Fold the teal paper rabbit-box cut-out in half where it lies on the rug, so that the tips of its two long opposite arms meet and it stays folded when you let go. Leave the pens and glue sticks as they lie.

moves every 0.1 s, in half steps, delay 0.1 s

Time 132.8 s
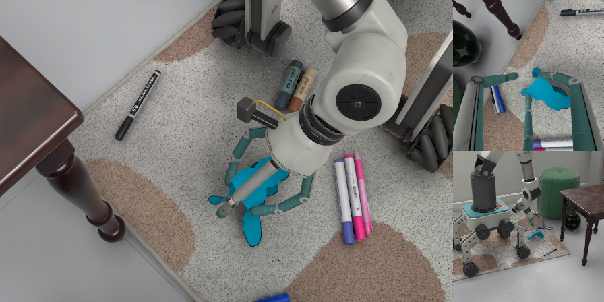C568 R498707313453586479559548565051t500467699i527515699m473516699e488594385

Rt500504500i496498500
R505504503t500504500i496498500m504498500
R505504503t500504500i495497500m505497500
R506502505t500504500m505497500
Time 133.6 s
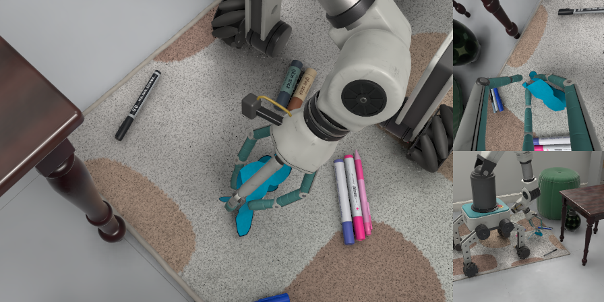C568 R500707314453586479559548565028t500479699i517510700m483509700e488594386

R508498506t500506501i495497500m505497500
R508498506i495497500m506497500
R508498506t500505500i495497500m506497500
R507498503t500507500i495497500m506497500
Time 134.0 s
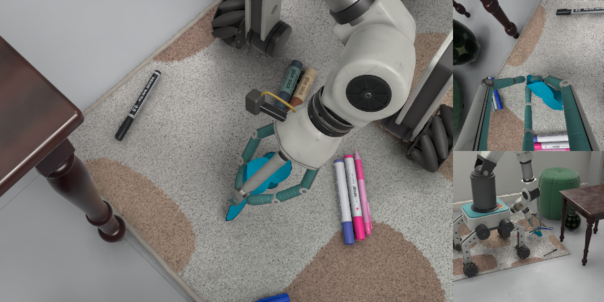C568 R501707315453586479559548565014t500485700i511506700m489506700e488594386

R507500503i495497500m506497500
R505500503t500506500i495497500m506497500
Rt500507499i494497499m506497499
Rt500507499i494497499m507496499
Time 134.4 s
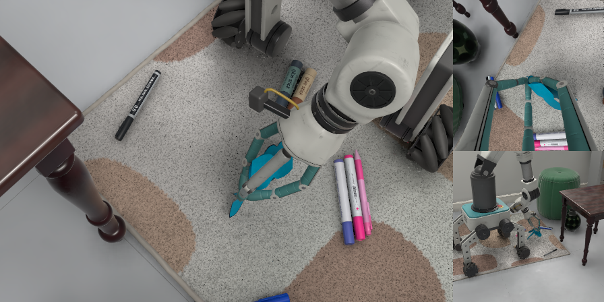C568 R502706316453586479559548565002t500492700i507503700m494503701e488595387

Rt500507499i493497499
Rt500507499i493496499
Rt500508497i490494496m511494495
Rt500520491i476486487m526485486
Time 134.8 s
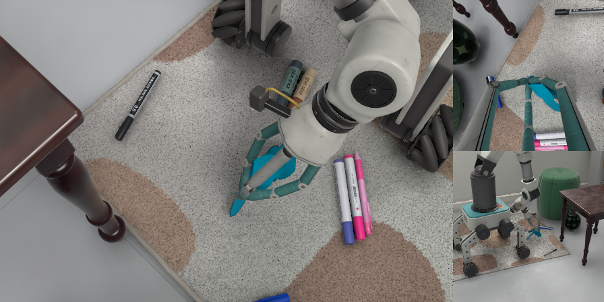C568 R502706316453586479559548565000t500494701i506504702m494503702e488595387

Rt500530485i463478478m539478477
Rt500534483i459476474m543475473
hold
hold
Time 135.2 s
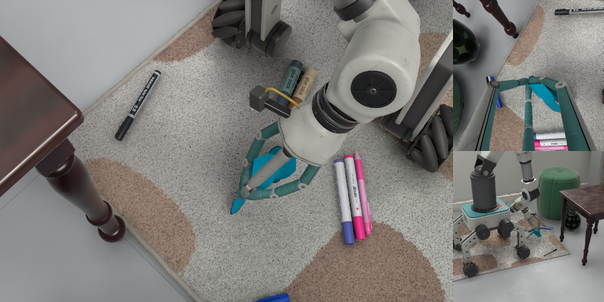C568 R502706316453586479559548565000t500495700i506504701m495503701e488595387

hold
Rt500528486
hold
Rm541474473
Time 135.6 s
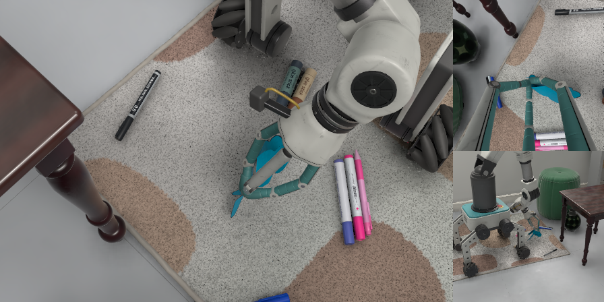C568 R502706316453586480559548565000t500501697i505503701m498505701e488595387

hold
hold
hold
hold
